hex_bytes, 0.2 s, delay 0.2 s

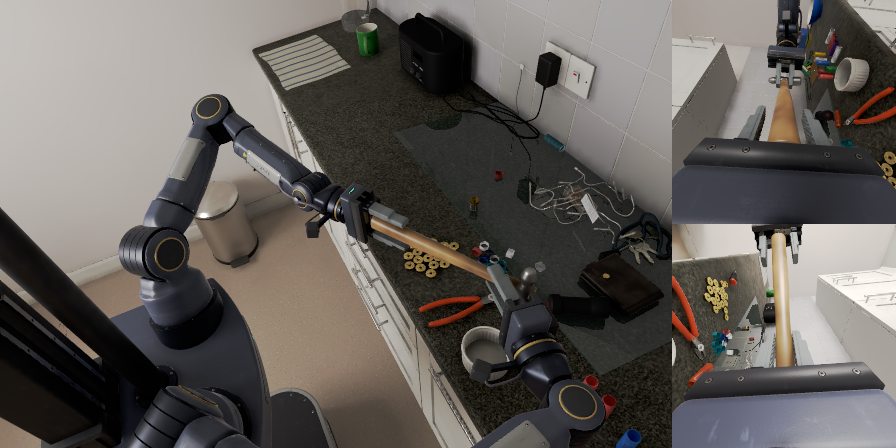R 154 635 446, -19 0 98, 0 -100 0, 24. L 14 634 566, 77 0 -64, 0 100 1, 52. Camera 844, -12 72 69, 99 17 0

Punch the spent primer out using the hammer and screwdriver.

800800801800800800FFF7F37FF801800800800FFF
